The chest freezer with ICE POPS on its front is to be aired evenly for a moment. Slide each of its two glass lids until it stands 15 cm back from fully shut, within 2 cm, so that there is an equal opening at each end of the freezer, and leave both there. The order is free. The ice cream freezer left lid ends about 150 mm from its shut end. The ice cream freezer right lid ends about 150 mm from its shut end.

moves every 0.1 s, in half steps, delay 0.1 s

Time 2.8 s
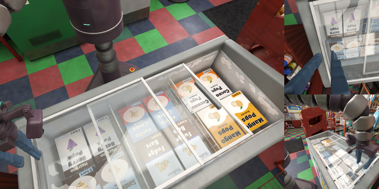C561 R412667278511597480589499546039e420565344

R502500501
hold
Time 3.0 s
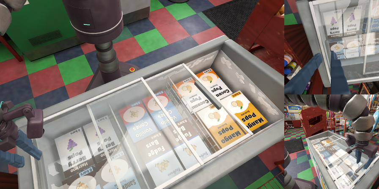C561 R412667278511597479589500546039e420564344

hold
R500498503
hold
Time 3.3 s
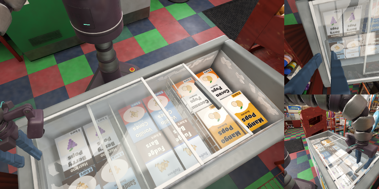C561 R412667278511597479589500546039e420564344

hold
R502504501
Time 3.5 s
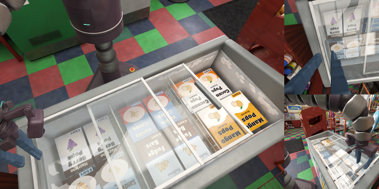C561 R412667278511597479589500546039e420564344

R505532494498500499500
R507562488
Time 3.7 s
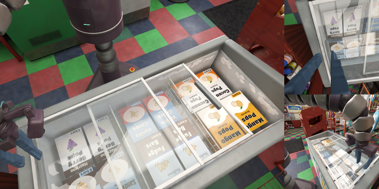C561 R412668278511597479589500546039e420564344

R506570489497500500500
R506552492e507556501
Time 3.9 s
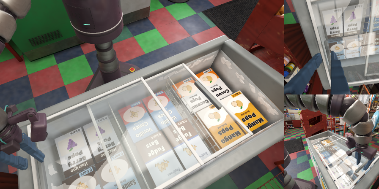C561 R413674277512597479589499546039e420572343

R502528497e508534503
Re500506500
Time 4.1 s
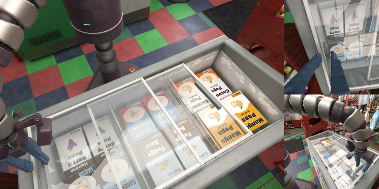C561 R414680276512597479589499546039e421578343

hold
R502496504500500500471
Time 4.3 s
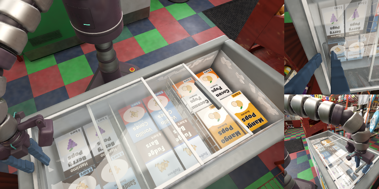C561 R413682275511597478589500546039e421580343

hold
R500500500
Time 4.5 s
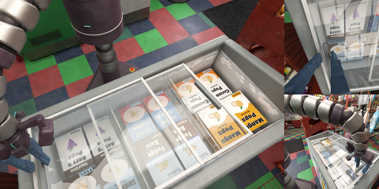C561 R414681276511597478589500546033e421579343

hold
hold
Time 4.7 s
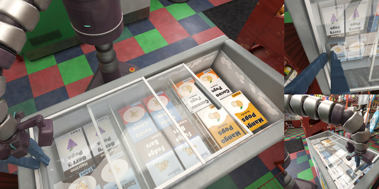C561 R414681275511597478589500546016e421579343

hold
R503498502500500500494
R512498507
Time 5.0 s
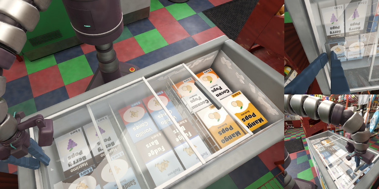C561 R414681276512597478589500546016e421579343

R526498515
R543498523
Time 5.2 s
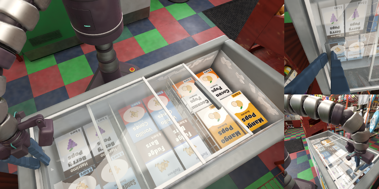C561 R414681276512597478589500546016e421578343

R555498530
R569498536
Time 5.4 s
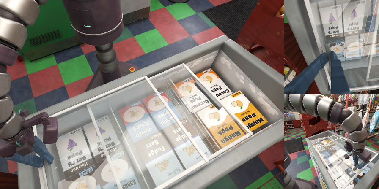C561 R418682278512597477589500546016e423574344

R573498539
R575498541
